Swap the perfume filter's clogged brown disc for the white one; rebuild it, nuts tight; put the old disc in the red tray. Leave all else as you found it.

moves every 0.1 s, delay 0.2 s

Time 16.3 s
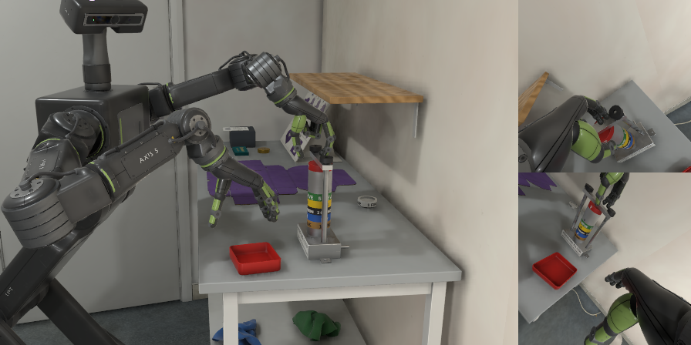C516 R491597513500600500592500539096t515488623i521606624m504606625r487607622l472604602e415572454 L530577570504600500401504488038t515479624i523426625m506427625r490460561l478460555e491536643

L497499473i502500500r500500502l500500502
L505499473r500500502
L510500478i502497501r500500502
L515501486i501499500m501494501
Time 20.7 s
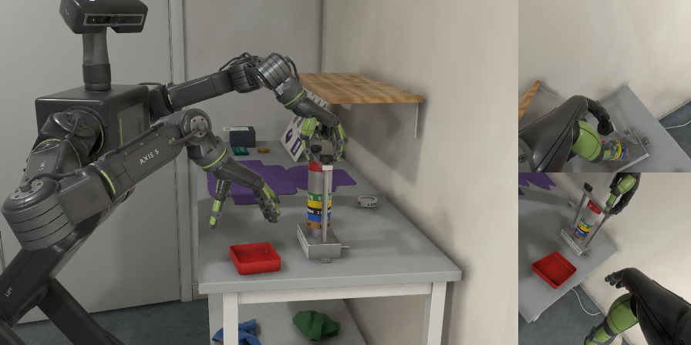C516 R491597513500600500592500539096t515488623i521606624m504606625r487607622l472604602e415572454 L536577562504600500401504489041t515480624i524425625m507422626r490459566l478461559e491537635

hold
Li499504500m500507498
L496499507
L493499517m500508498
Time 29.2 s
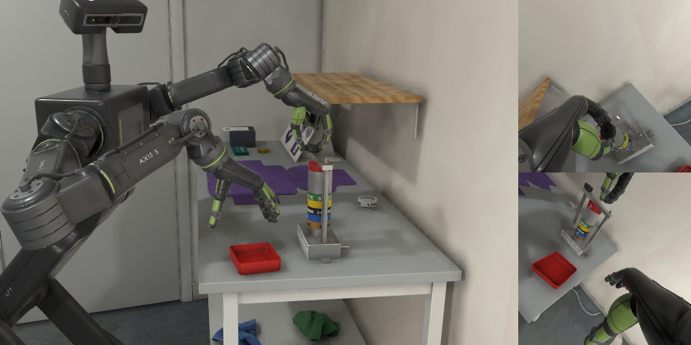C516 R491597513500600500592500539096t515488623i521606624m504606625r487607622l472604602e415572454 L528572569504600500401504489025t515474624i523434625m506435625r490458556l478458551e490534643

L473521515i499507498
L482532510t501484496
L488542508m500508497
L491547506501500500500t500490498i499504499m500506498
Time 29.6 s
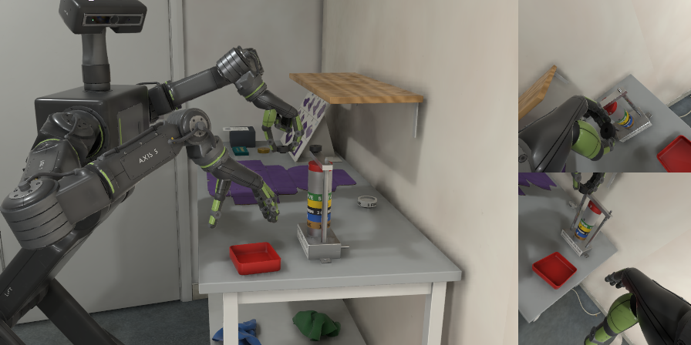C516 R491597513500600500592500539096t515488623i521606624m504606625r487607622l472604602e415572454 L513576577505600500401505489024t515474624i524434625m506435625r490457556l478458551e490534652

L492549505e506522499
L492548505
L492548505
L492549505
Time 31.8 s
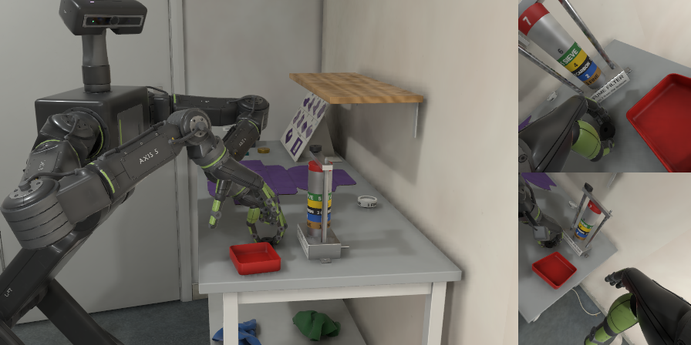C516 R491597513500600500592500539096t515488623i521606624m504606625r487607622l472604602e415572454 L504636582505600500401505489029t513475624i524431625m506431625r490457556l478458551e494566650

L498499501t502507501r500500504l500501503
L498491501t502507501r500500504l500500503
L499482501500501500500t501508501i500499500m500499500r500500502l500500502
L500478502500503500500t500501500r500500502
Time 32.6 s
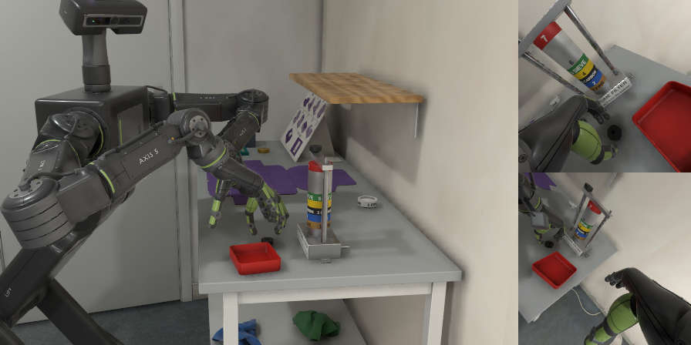C516 R491597513500600500592500539096t515488623i521606624m504606625r487607622l472604602e415572454 L504628582504600500400504494043t515483625i524426625m506426625r490459564l478460558e494561653

L505452504499521500500r500500501l500501501e487473533
L505452504500522501500e485476532
L506451503500522500500e484476528
L506451503500522500500
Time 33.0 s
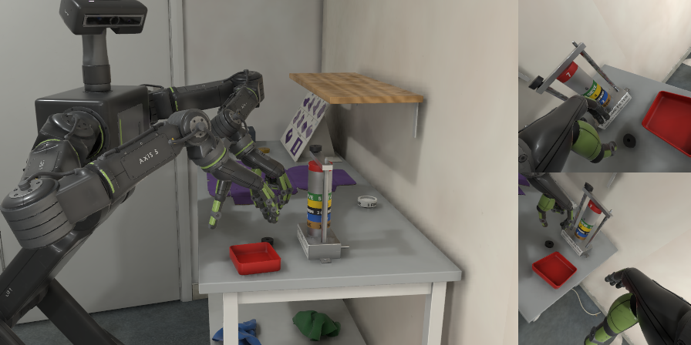C516 R491597513500600500592500539096t515488623i521606624m504606625r487607622l472604602e415572454 L506610583504600499403505523040t515481625i524426625m506426625r490460566l479461559e490548665

L506452504500522500500
L507453504500522500500
L508456505499522500500
L515464507499522500500
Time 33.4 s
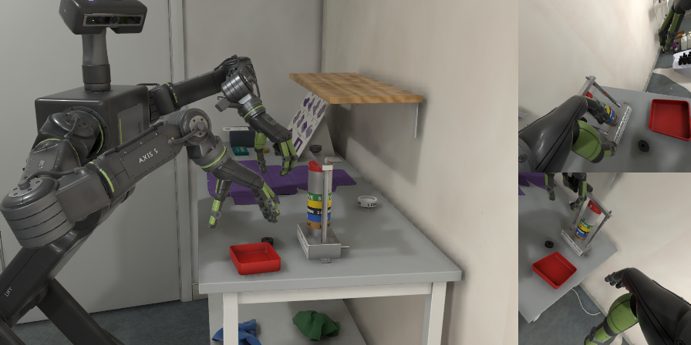C516 R491597513500600500592500539096t515488623i521606624m504606625r487607622l472604602e415572454 L509586584504600498418504557040t515481625i524426625m506426625r490460566l478461560e482539678

L523474510500522500500
L532485513501522500500
L539493515500521500500
L538497514500519500500e508511492
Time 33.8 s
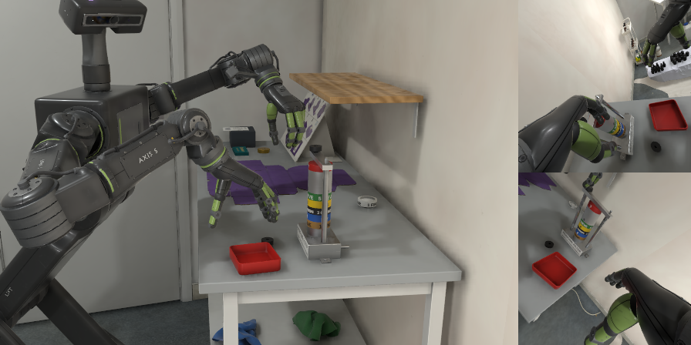C516 R491597513500600500592500539096t515488623i521606624m504606625r487607622l472604602e415572454 L516572586503600496438505578040t515481625i524426625m506426625r490460566l478461560e481539681

L531498512500517499500e508507489
L519500508500511499500
L509504505500505499500
hold
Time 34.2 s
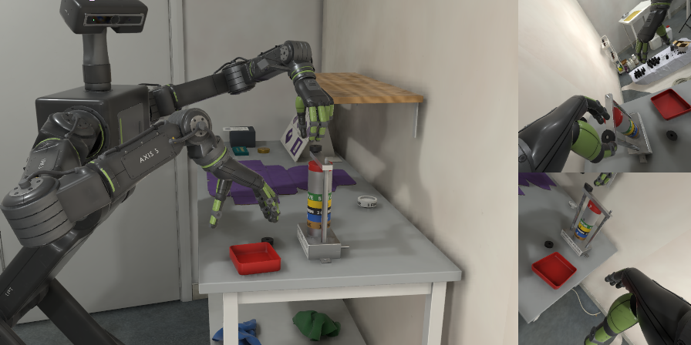C516 R491597513500600500592500539096t515488623i521606624m504606625r487607622l472604602e415572454 L533571592501600495464505593040t515481625i524426625m506426625r490460566l478461560e484545677

L500500502
hold
hold
L499504501501500500500t500498500
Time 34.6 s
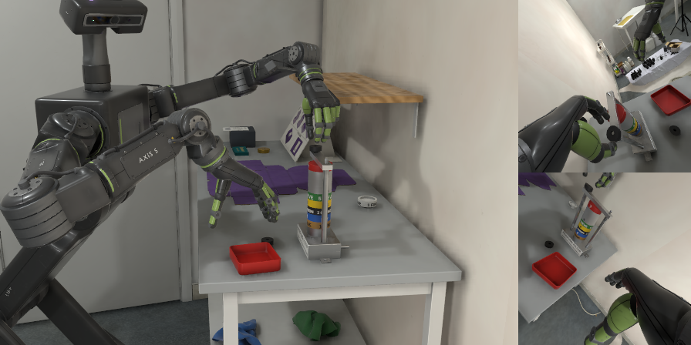C516 R491597513500600500592500539096t515488623i521606624m504606625r487607622l472604602e415572454 L535572593501600495467505594040t515481625i524426625m506426625r490460566l478461560e485546677

L499509501t500499500i499501500m500501500
L499512500t500499500
L500511501t500495500i500504500m500505500
L499507501i500504500
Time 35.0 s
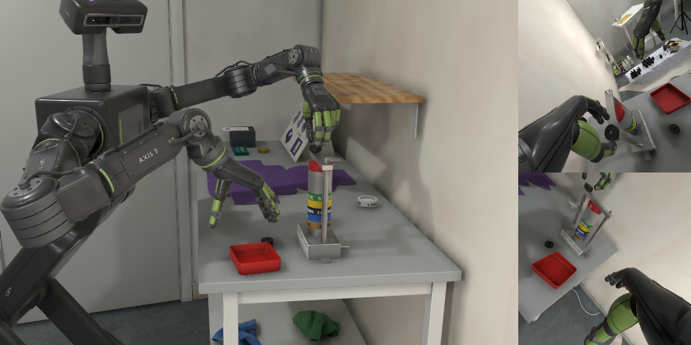C516 R491597513500600500592500539096t515488623i521606624m504606625r487607622l472604602e415572454 L535575593501600496467504594039t515480625i524426625m506426625r490460566l478461560e485546677

Lt500495500i500504500m500505500
L499500501t500495500i500504500m500505500
Lt500495500i500504500m500505500
Lt500500499i500504500m500501500
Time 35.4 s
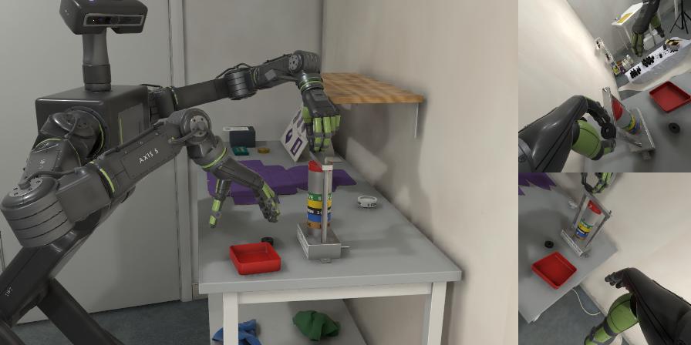C516 R491597513500600500592500539096t515488623i521606624m504606625r487607622l472604602e415572454 L535577593501600496467504594029t515475625i524431625m506432625r490460566l478461560e485548677

Lt500495499i500501500m500502499
Lt501485496i499505498m500506497r500500498l501499498
L499499501500497500500t502477493i499508497m499510496r500500497
L499499501500482500500t502476492i499510497m499511496r500500497l501500497
L499499500500465500500t502477493r500500497l501500497
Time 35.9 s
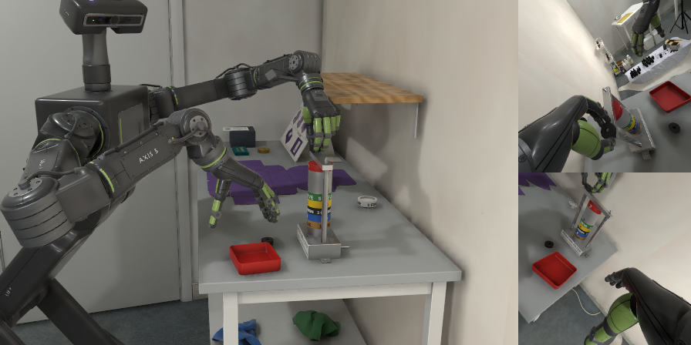C516 R491597513500600500592500539096t515488623i521606624m504606625r487607622l472604602e415572454 L535578593501600496466504594025t515473624i524433625m506434625r490459565l479461559e485548677

L499499500500457500500r500500497e493477502
L499499500500455500500r500500497l500500498
L499499500500455500500r500500497l500500498e504485485
L500499500500451500500
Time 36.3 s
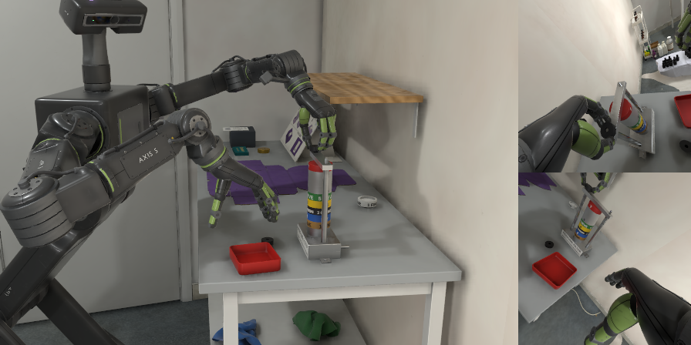C516 R491597513500600500592500539096t515488623i521606624m504606625r487607622l472604602e415572454 L535578593503600498424503565024t515472624i524434625m506434625r490460561l479460555e482542679

L500499500500447500500r500499497l500499498
L500499500500443500500
L500499500500441500500e509482445
L499499501501456499500t503477493r500499499l500499499
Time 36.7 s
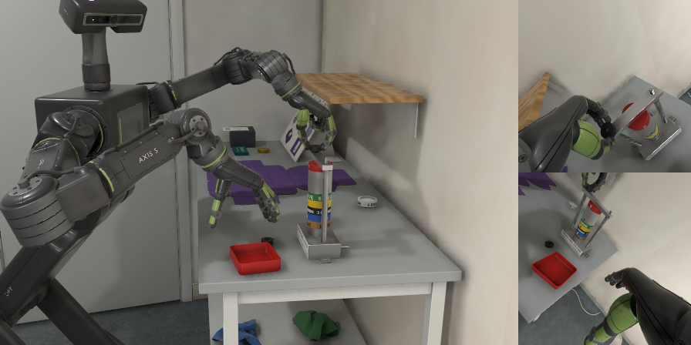C516 R491597513500600500592500539096t515488623i521606624m504606625r487607622l472604602e415572454 L535578593503600500400503495023t515472624i524434625m506434625r490459558l479460553e485535669

L499499501501479499500
hold
Lt505477493r499499499l500499499
Lt505478493m500510496
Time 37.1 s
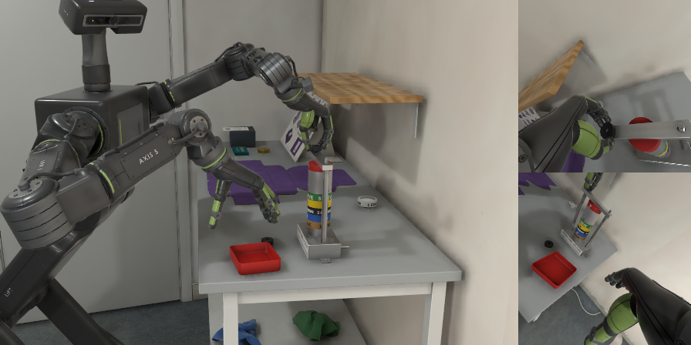C516 R491597512500600500592500539096t515488623i521606624m504606625r487607622l472604602e415572454 L535578593504600503415505447023t514472624i524434625m506434625r490458557l478459552e488530653

Lt501489497i499504499m500505498
L499499501t499500500i500499500m500499500r501501501l500501501
L492499506500509501500t499502500i500498500m500497500
L483499514500522501500t499504500i500496500m500496500
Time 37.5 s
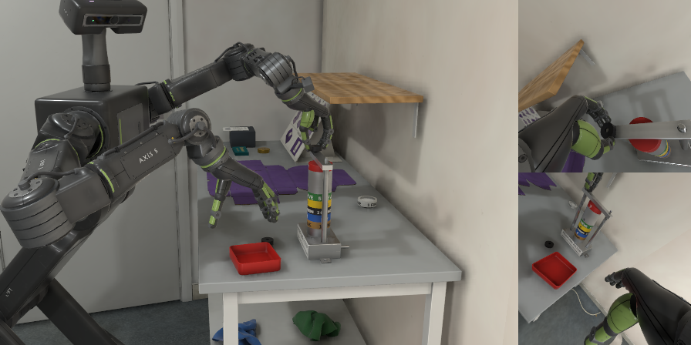C516 R491597513500600500592500539096t515488623i521606624m504606625r487607622l472604602e415572454 L535577593504600503415505447025t515473624i524434625m506434625r490458556l478458551e488530652

L480499519500529500500t500507500i499495500m500494500r500501502l501501502
L482499518499529500500i498499499m500496500r500502503l501502503e487506544
L485499509500521501500t501503500i498501499r499501505l500501502
L486499496500509501500l501502503
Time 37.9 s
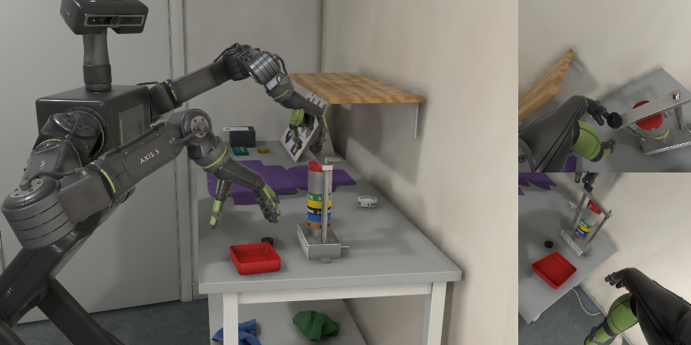C516 R491597513500600500592500539096t515488623i521606624m504606625r487607622l472604602e415572454 L530577598504600502403505476038t514478624i524423626m506428625r491459558l478460553e485531665

L488500484i500502500m501499500l501501503
L492500477i501502501r500500502
L498500472i503502501r500500502l500500502
L505500471500501500500i503496502r500500502
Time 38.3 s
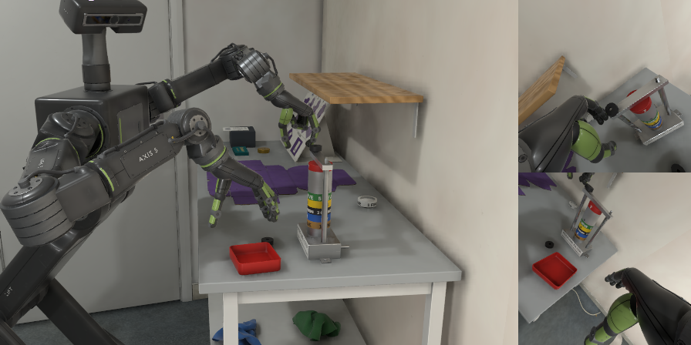C516 R491597513500600500592500539096t515488623i521606624m504606625r487607622l472604602e415572454 L524577597504600501401504488038t515480624i520428624m506427625r490460563l479462557e483532670

L512501477i503495501r500500502
L517502486i501498500m501494502l500499501
L517502498m501493503e502501494
L513501508i499500500m500494502
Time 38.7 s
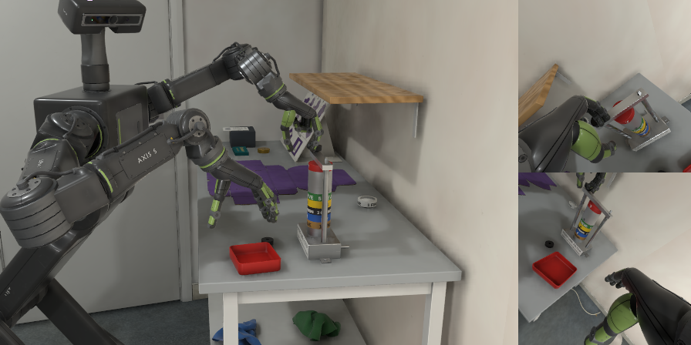C516 R491597512500600500592500539096t515488623i521606624m504606625r487607622l472604602e415572454 L526577585504600501401504489037t515480624i525427626m506431624r490460565l479462558e486531660

L507498517m500499500l500500501
L502498524
L498499527m499504499
L493499527m498507499
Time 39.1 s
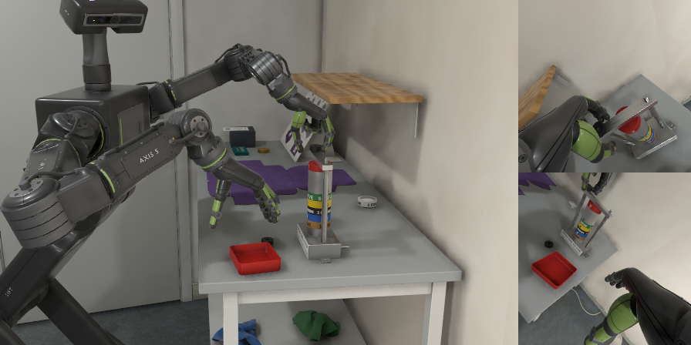C516 R491597512500600500592500539096t515488623i521606624m504606625r487607622l472604602e415572454 L532577589504600501401504490041t515480624i524426626m508422626r490460566l478461559e487531661

L489499523i499503499m498506499
L486499516i499507499m500502500
L484499505i499508499m501500500
L484499494i499506499e499494497
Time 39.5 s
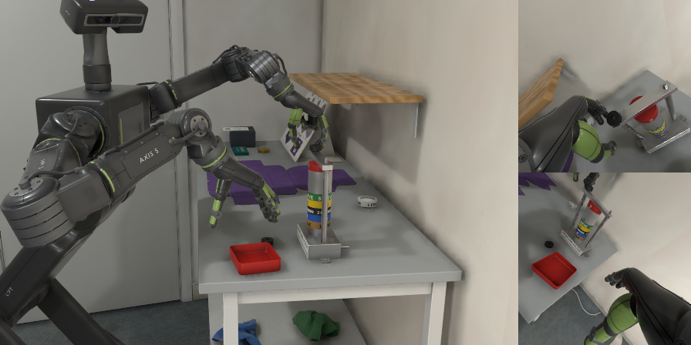C516 R491597513500600500592500539096t515488623i521606624m504606625r487607622l472604602e415572454 L530578599504600501401504489040t515480624i524423626m506428625r490460566l478461560e484533670

L488499485i500502500m500499500
L492499477
L498500473
L505501473i502495501
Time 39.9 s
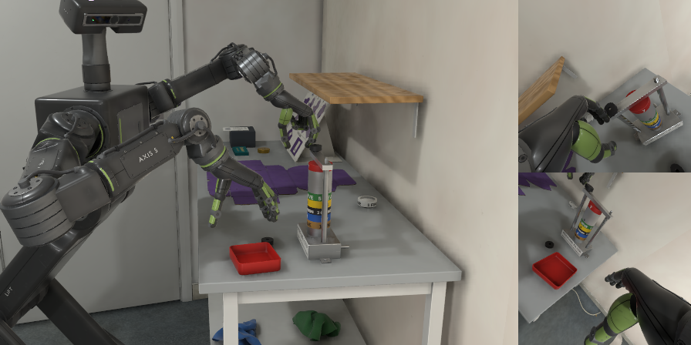C516 R491597513500600500592500539096t515488623i521606624m504606625r487607622l472604602e415572454 L524577596504600501401504489036t515480624i522432624m507427625r490460566l478461560e483531670

L512501477i501495500
L517502486i500498500m501492502
L517503497i500499500m501491503
L514502508m501492502
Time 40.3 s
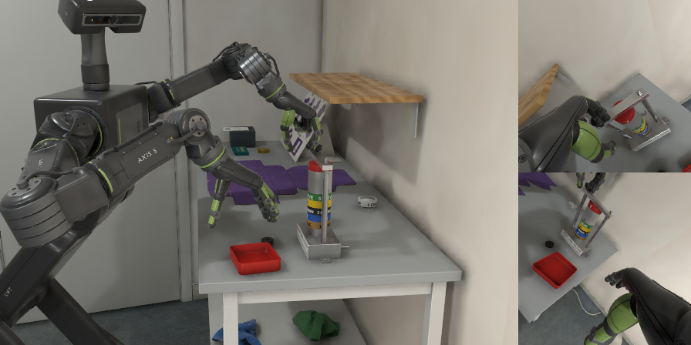C516 R491597512500600500592500539096t515488623i521606624m504606625r487607622l472604602e415572454 L526577585504600501401504489035t515480624i524427625m506433623r490460566l478461560e486530660

L508499517m501495501
L503498524m500499500e494499519
L498498526
L493498527m498505499
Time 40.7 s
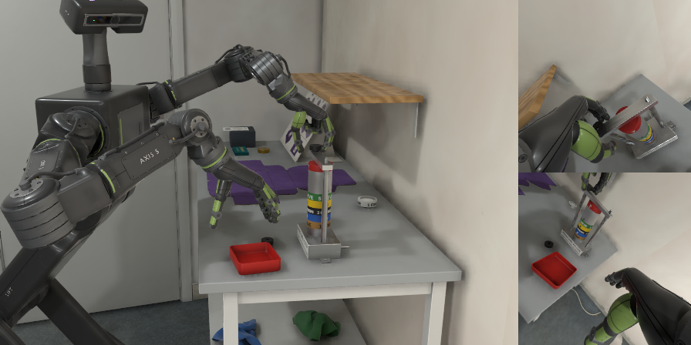C516 R491597513500600500592500539096t515488623i521606624m504606625r487607622l472604602e415572454 L532578590504600501401504489042t515480624i524427625m508420626r490460566l478461560e486532663

L489499523m499505499
L486499516i498507499
L484499505i498509499
L484499495
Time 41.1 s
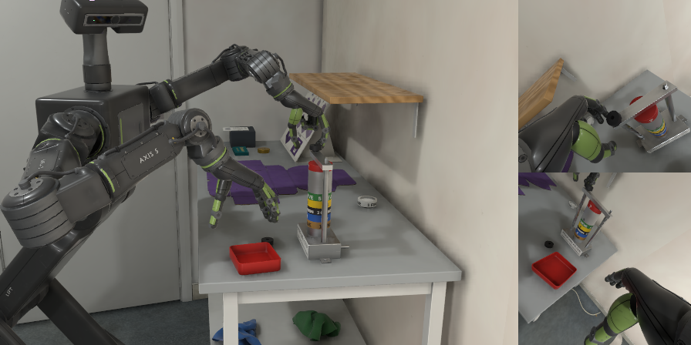C516 R491597513500600500592500539096t515488623i521606624m504606625r487607622l472604602e415572454 L530577599504600501401504489042t515480624i524422626m506426625r490460566l478461560e483532670

L488499485i499504500
L492499477i500502500
L499500473i501498501
L506501473i502495501
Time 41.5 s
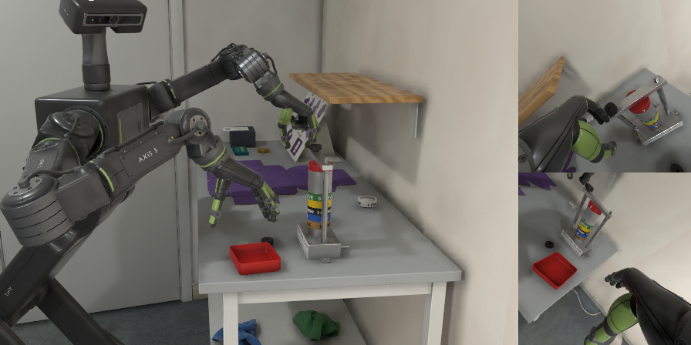C516 R491597513500600500592500539096t515488623i521606624m504606625r487607622l472604602e415572454 L524577596504600501401504489036t515480624i522433624m506426625r490460566l478461560e483532670

L511501477i502495501e506498478
L517502485i501497500m502491503e504500485
L517503497m501490503e503503494
L514502508m501490503e501504504
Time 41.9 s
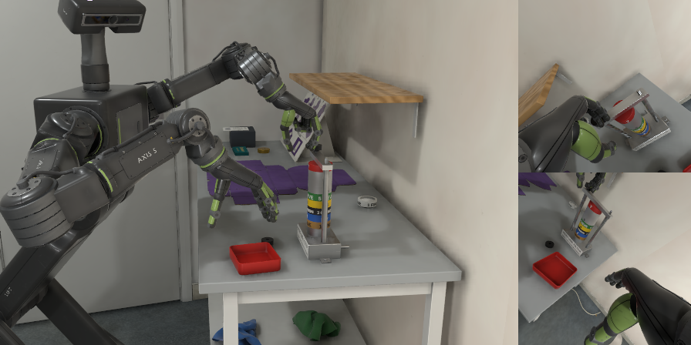C516 R491597512500600500592500539096t515488623i521606624m504606625r487607622l472604602e415572454 L527577585504600501401504489036t515480624i524428626m506432624r490460566l478461560e487530658

L508498517m500499500e498503513
L503498523e496504519
L500498520m499504499e496502516
Lm498506499
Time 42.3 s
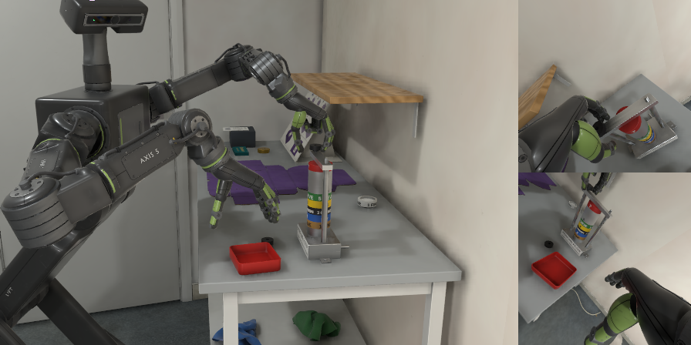C516 R491597513500600500592500539096t515488623i521606624m504606625r487607622l472604602e415572454 L532577589504600501401504489041t515480624i524427625m508421626r490460566l478461560e487531661

L498499503m499506499
Lm499506499
Li499503500m500506498
L495499508
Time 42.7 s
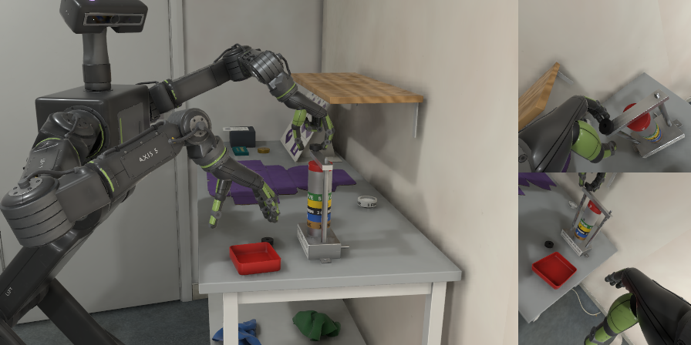C516 R491597513500600500592500539096t515488623i521606624m504606625r487607622l472604602e415572454 L533577592504600501401504489041t515480624i524425626m506424626r490460566l478461560e486532665

L492499517i499503500m500506498
L489499520i499505499
L486499516i498508499m500500501
L484499505i499509499m500497501
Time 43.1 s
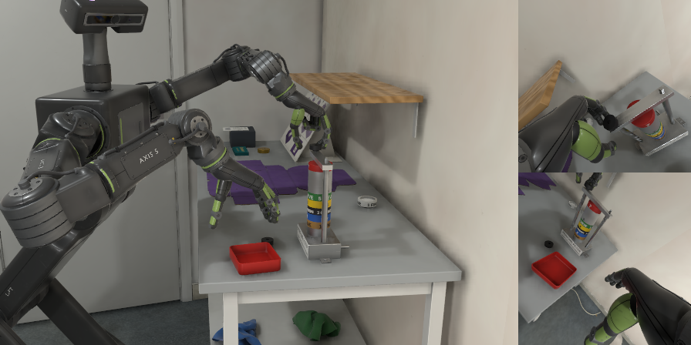C516 R491597513500600500592500539096t515488623i521606624m504606625r487607622l472604602e415572454 L531577597504600501401504489040t515480624i524421626m506430624r490460566l478461560e484532668

L484499494i499506499
L487499485
L492499477
L498499473i501498500e506493476
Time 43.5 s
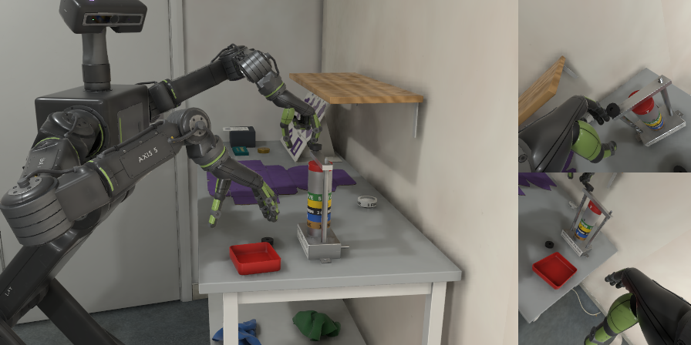C516 R491597513500600500592500539096t515488623i521606624m504606625r487607622l472604602e415572454 L525577598504600501401504489037t515480624i522430625m506427625r490460566l478461560e483532671

L505500474i502495501
L511501477i502495501m501495502
L517503485m502491503
L518503496m502490503
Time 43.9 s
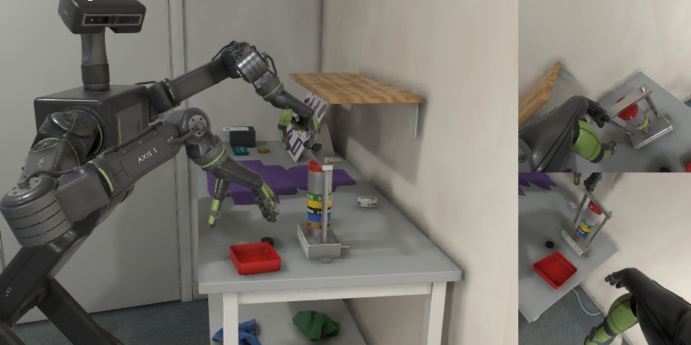C516 R491597513500600500592500539096t515488623i521606624m504606625r487607622l472604602e415572454 L525576586505600501401505489034t515480624i523429625m505434623r490460566l478461560e486530660

L514502508i500499500m502490503
L508498517m500499500
L503498523m499503499
L498498526
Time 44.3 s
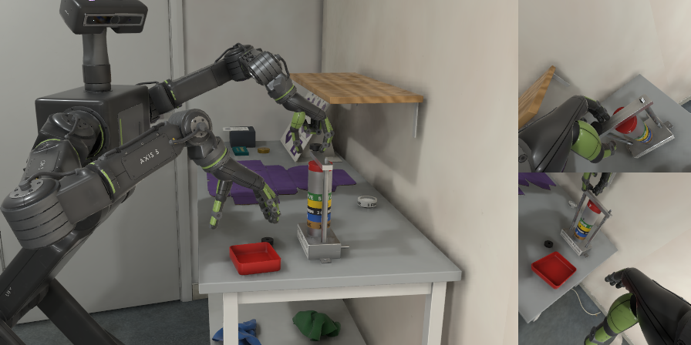C516 R492597513500600500592500539096t515488623i521606624m504606625r487607622l472604602e415572454 L532577586504600501401504489040t515480624i524427625m508423626r490460566l478461560e487531659

L493499527m498507498
L489499523m499506499
L486499516i498507500m500502500e493497514
L484499505i498508499m500499500
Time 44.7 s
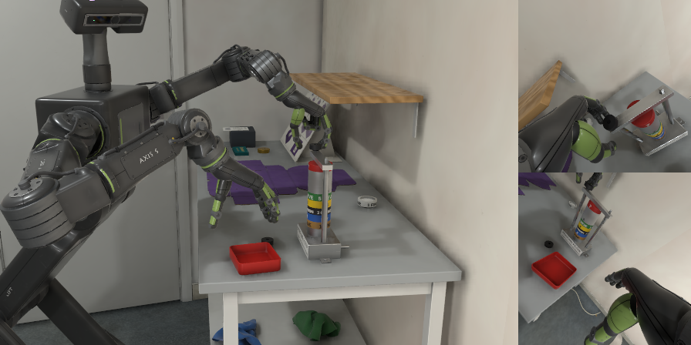C516 R491597513500600500592500539096t515488623i521606624m504606625r487607622l472604602e415572454 L531577598504600501401504489041t515480624i525421626m506428625r490460566l478461560e484533670

L484498494i499506499
L487499485m500499500
L492499477i501503500
L498499473i502499501
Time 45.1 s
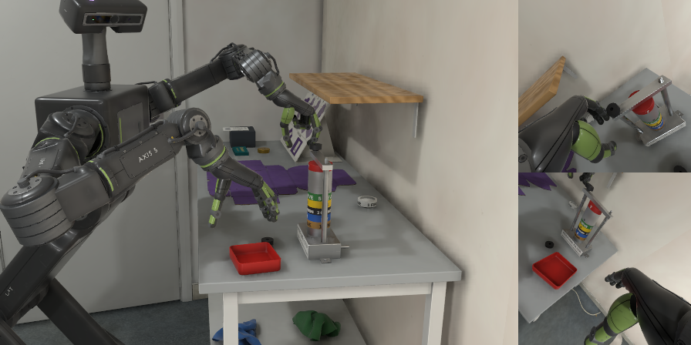C516 R491597513500600500592500539096t515488623i521606624m504606625r487607622l472604602e415572454 L524577597504600501401504489037t515480624i522431624m506427625r490460566l478461560e483531670

L505500473i502495501
L512501476i501495501m501495502
L517502484m502491503
L518503497m502490503
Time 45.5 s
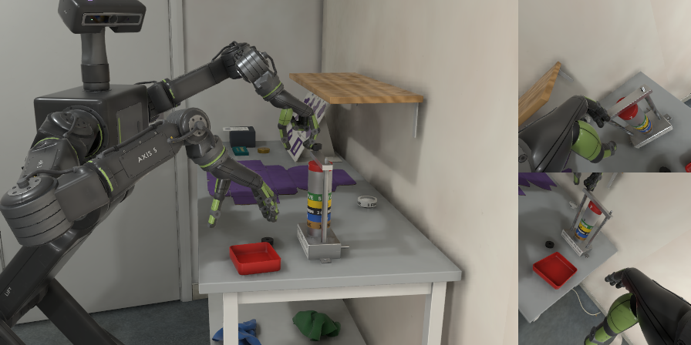C516 R491597513500600500592500539096t515488623i521606624m504606625r487607622l472604602e415572454 L525576586504600501401505489034t515480624i524428625m505434623r490460566l478461560e486530660

L515502508m501492502
L508499517m500499500e496499512
L502498523m499502500
L497497526m499504499
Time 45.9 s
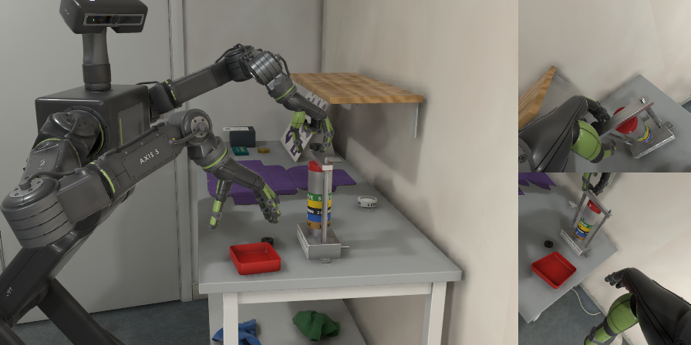C516 R492597513500600500592500539096t515488623i521606624m504606625r487607622l472604602e415572454 L532577586504600501401504489040t515480624i524427626m507424626r490460566l478461560e487532659

L493498527m498507499
L489499523i499503499m499507498
L486499516i498507499m500502499
L485499504i499507499m500499500
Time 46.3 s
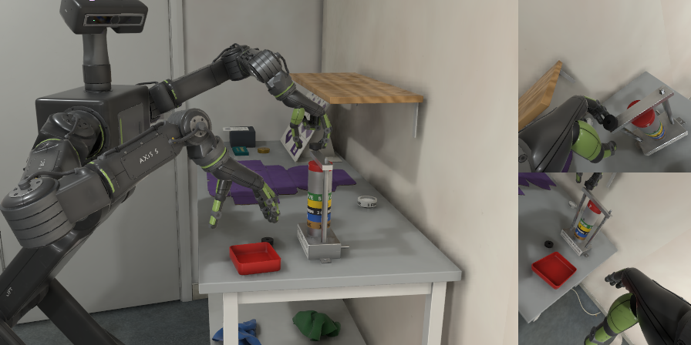C516 R491597513500600500592500539096t515488623i521606624m504606625r487607622l472604602e415572454 L531577597504600501401504489041t515480624i525421626m506427625r490460566l478461560e484532668

L485499494
L488499485i501500500
L492499478i501498500
L499499474i502494501
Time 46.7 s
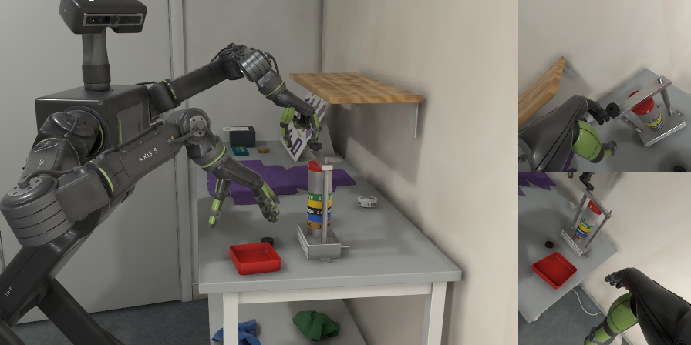C516 R491597513500600500592500539096t515488623i521606624m504606625r487607622l472604602e415572454 L524577597504600501401504489036t515480624i522432624m506427625r490460566l478461560e483531670

L506501475i501493501e507496475
L512502479i501495501m501495502
L516503486i500499500m502491503
L517503498i500501500m501490503
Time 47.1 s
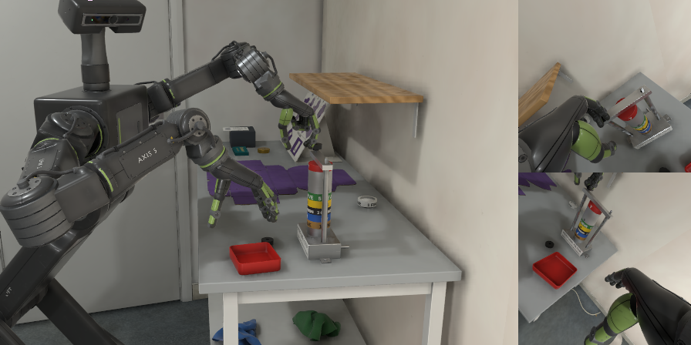C516 R491597513500600500592500539096t515488623i521606624m504606625r487607622l472604602e415572454 L526576586505600501401505489036t515480624i524426625m506433623r490460566l478461560e486529660

L514501508
L507498516m500500499
L502497522m500503499
L503498519m499505499
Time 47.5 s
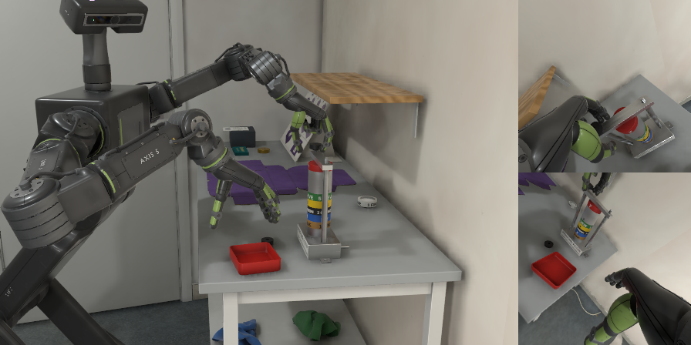C516 R491597513500600500592500539096t515488623i521606624m504606625r487607622l472604602e415572454 L532577588504600501401504489041t515480624i524426625m507422626r490460566l478461560e487531661

L507499511m499507499
L507499504m499505499
L504499501m500501500
Lm500499500
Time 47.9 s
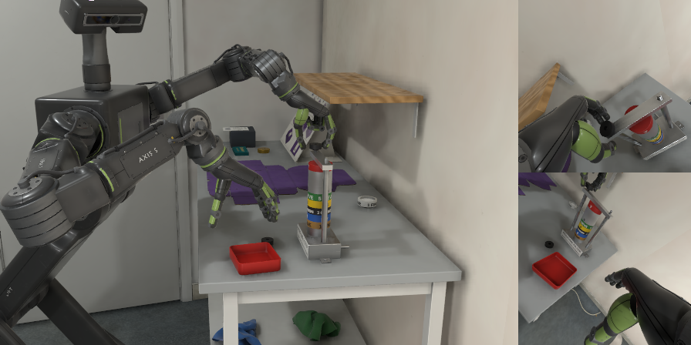C516 R491597513500600500592500539096t515488623i521606624m504606625r487607622l472604602e415572454 L534577593504600501401504489039t515480624i524426625m506427625r490460566l478461560e486532665

Lt500499500i500502500m500501500
Lt500495500i500505500m500505500
Li500505500
Lt500495500i500506500m500505500
